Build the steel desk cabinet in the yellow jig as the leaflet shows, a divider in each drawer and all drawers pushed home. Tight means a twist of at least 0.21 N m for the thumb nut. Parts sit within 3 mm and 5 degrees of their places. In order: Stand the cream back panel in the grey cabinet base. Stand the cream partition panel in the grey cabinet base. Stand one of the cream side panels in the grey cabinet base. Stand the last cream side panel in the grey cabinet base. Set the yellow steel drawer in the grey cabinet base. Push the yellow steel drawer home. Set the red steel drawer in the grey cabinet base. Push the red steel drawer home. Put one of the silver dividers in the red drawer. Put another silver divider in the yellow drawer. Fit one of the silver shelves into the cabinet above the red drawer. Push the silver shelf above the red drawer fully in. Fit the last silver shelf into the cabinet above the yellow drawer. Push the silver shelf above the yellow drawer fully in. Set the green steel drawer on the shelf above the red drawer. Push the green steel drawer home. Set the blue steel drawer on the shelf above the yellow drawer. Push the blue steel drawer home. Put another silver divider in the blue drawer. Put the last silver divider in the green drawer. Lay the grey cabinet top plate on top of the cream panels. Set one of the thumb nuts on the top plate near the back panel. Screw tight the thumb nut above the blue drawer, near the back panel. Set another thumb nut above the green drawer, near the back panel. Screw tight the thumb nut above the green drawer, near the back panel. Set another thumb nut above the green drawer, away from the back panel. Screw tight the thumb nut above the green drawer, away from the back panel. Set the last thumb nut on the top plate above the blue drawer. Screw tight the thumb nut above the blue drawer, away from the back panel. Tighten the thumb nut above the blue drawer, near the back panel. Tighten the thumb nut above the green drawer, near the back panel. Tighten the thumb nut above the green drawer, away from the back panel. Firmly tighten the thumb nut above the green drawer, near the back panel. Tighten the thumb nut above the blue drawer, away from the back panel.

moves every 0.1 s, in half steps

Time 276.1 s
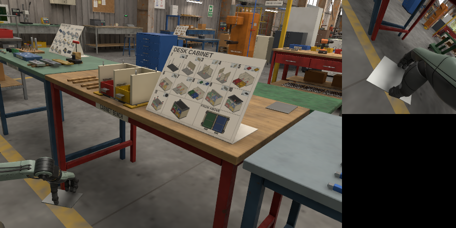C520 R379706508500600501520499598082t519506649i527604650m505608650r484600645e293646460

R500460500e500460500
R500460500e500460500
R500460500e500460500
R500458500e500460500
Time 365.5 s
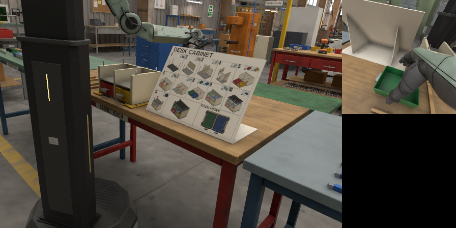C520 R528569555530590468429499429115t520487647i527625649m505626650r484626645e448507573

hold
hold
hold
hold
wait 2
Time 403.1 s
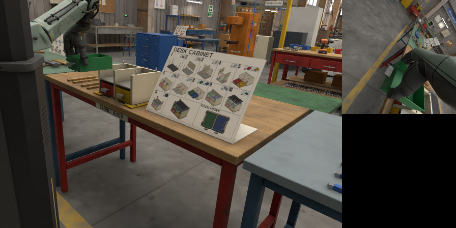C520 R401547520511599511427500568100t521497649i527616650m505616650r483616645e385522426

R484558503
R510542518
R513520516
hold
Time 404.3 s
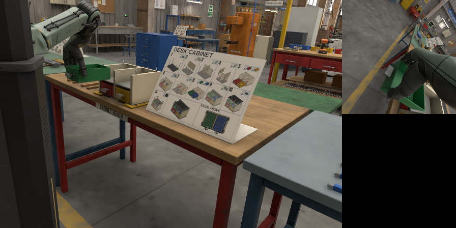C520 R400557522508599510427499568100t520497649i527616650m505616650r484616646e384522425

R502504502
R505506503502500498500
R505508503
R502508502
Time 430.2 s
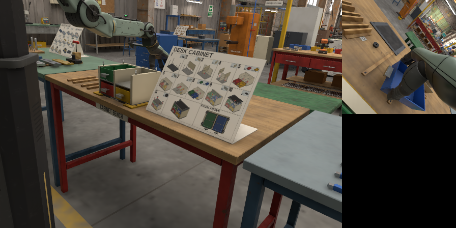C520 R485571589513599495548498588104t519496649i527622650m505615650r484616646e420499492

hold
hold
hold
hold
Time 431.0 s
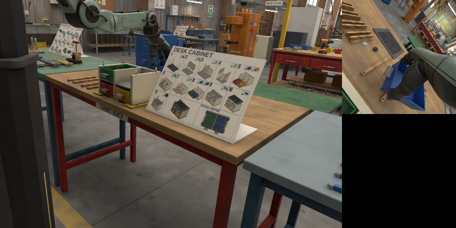C520 R485556587514599495538500593104t519496649i527622650m505615650r484616646e420500490

R476412462493478495500
R466428450493476495500
R460438441493476493500
R452446430495474493500
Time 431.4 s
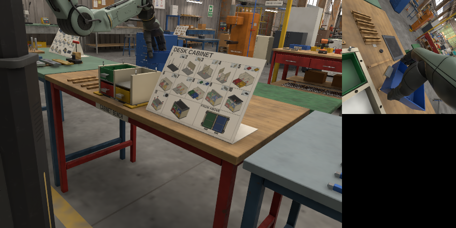C520 R477540575520598494521502598104t519496649i527622650m505616650r484616646e416506483

R446454421495474493500
R438464412495472493500
R433474407495470495500
R430484404495472495500
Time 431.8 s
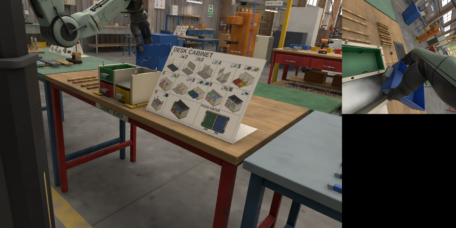C520 R464533556526596498499503600104t519496649i527622650m505615650r484616646e407514469

R430492404495472497500
R430500404498470498500
R430506402498468498500
R430512404498468500500
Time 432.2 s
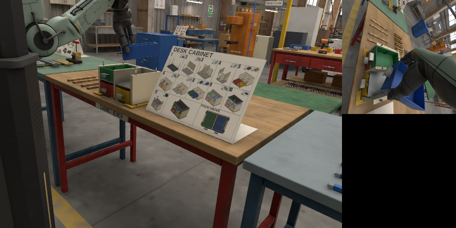C520 R448533535529596504476503597104t519496649i527622650m505615650r484616646e396520452

R431518406498470502500
R431524406497468505500
R433530407497466507500
R436538411496464511500
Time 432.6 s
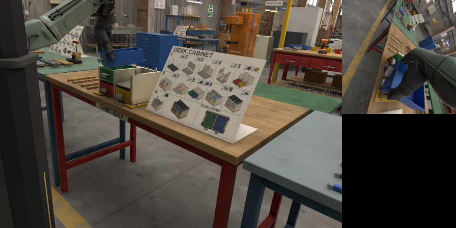C520 R433539514523597511452502588104t519496649i527622650m505615650r484616646e382522437

R436546415494462513500
R445556425492460514500
R456562441491462516500
R483558475492474512500
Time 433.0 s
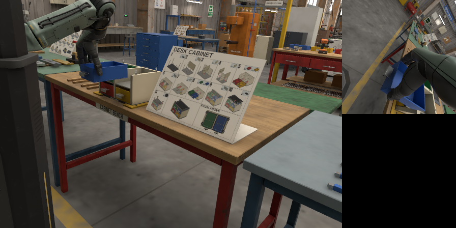C520 R421552500510599511429499570104t519496649i527622650m505615650r484616646e373521432

R505548503495486507500
R508526511
hold
hold
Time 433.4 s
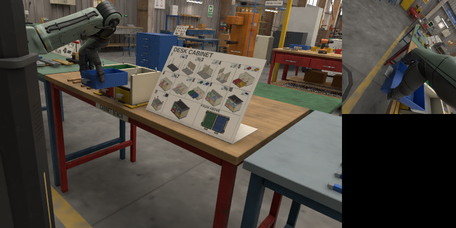C520 R423557502507599510426498568104t519496649i527622650m505615650r484616646e375522433

hold
hold
hold
Rt500544499i501477504m500486500
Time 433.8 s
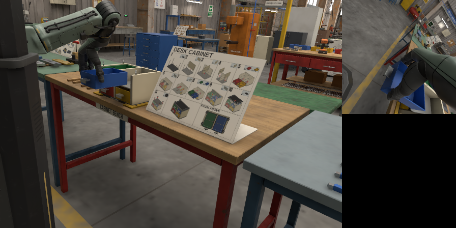C520 R423557501507599510427499568104t519496649i527622650m505616650r484616646e375522433

hold
hold
R500498500
R502502502
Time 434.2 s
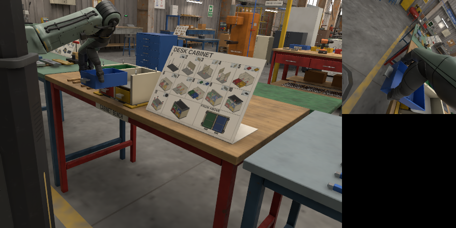C520 R423557501507599510427499568103t519496649i527620651m505616650r484616646e375522433

R504506501
R502508502502502498500
R502508502i500480504
R502506502
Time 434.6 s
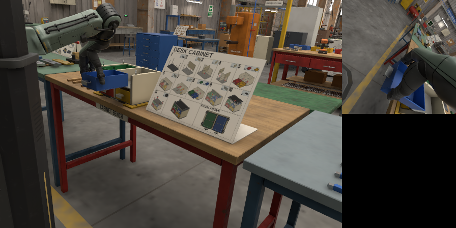C520 R423559502508599510427499568104t519496649i527622650m505615650r484616646e375522433

R503506504502500500500
R503508504
R503506504502500498500
R505502503
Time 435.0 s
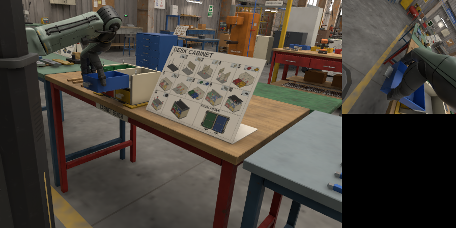C520 R424560503508599511427499568104t519495649i527622650m505615650r484616646e375522433

R505500505
R508498509
R508498509
R505498505
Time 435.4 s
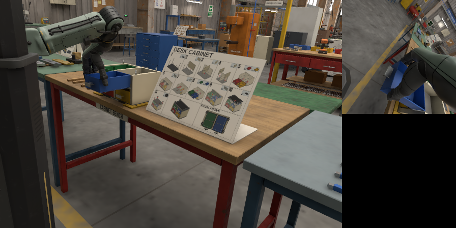C520 R426561504508599511427499568104t519495649i527622650m505615650r484616646e377522434

hold
Rt501545499m500487500
hold
R502498502
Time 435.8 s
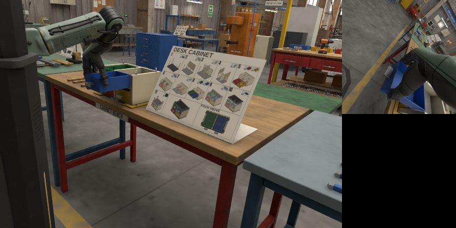C520 R426561504508599511427499568104t519495649i527622650m505615650r484616646e377522435

R513498514502500500500
R526498528
R534500536
R534500538
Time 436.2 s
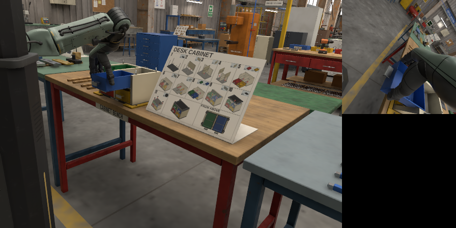C520 R432561511508599511427498568104t519495649i527622650m505615650r484615646e383522438

R534498538
R534496536
R529500531
R521502524
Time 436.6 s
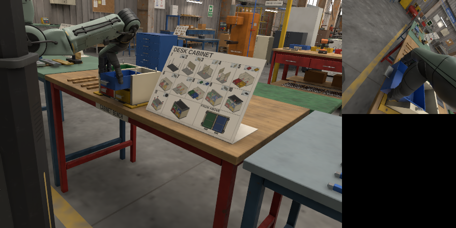C520 R438561518508599511427498568104t519495649i527622650m505615650r484615646e391522445

R511502512
R503498504
R500498500
hold
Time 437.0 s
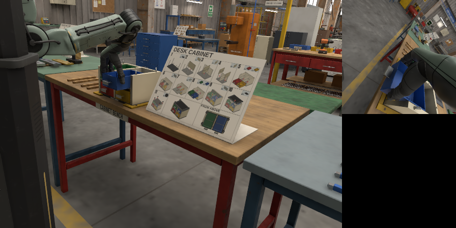C520 R439561519508599511427498568104t519495649i527622650m505615650r484615646e393521446

R500500500500500500500t501534501i500484503m500490500r500495501
Rt500511501i500495501m500497500r500498500
Rt500501500i500499500m500501500r500501500
Rt500501501i500501500
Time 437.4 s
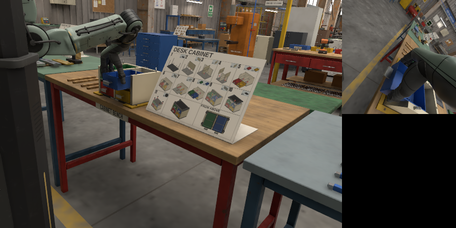C520 R439561520508599511427498568109t519491648i528622650m505615650r484615646e393521446

R500500498t500502501m500502500r500502500
Rt501502501m500502500r500502500
Rt501500501m500504500r500504500
Rt501496500i500501500m500508500r500508500
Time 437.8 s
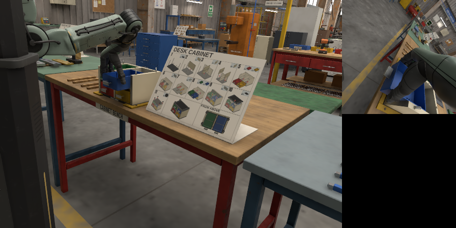C520 R439562519508599511427498568113t519489648i528624650m505619650r484619646e393521446

Rt501496499i500502500m500508500r500508500
hold
hold
hold
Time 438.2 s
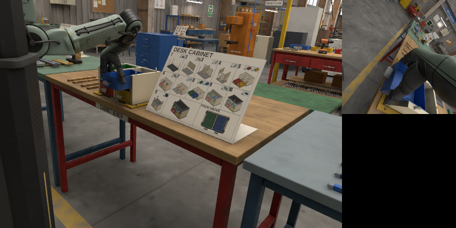C520 R439562519508599511427498568115t520486647i528624649m505626650r484626646e393521446

Rt500501500
hold
hold
hold
hold
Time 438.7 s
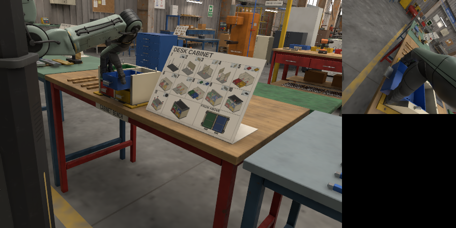C520 R439562519508599511427498568115t520487647i528624649m505626650r484626646e393521446

R482500481
R464500460
R453500448
R449498449500498500500
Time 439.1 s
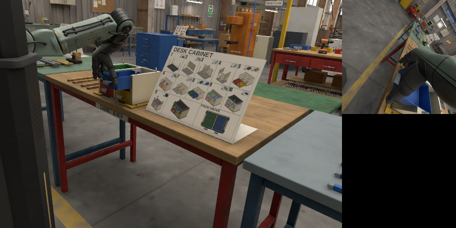C520 R431561511508599512427498568115t520487647i528624650m505626650r484626646e385522440

R447500468499486496500
R449500492497470493500
R456498515496460491500
R463498530498456490500
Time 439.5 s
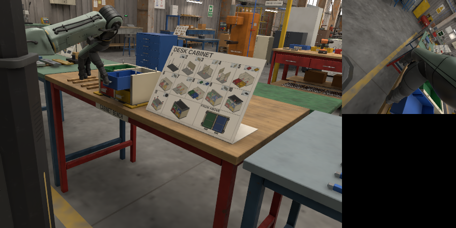C520 R421561510512598513413505549115t520487647i528624650m505626650r484626646e380522436

R479498537500462492500
R493498538501472494500
R511498537501484496500
R525498534
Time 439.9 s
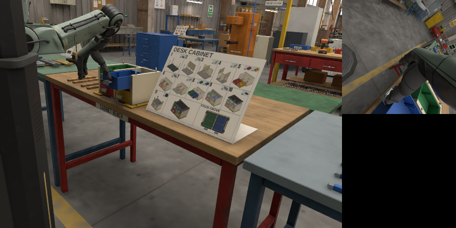C520 R421561518515598515406509532115t521487647i528624650m505626650r484626646e386522442

R531500535
R533500534t499499500
R534498536
R531498535
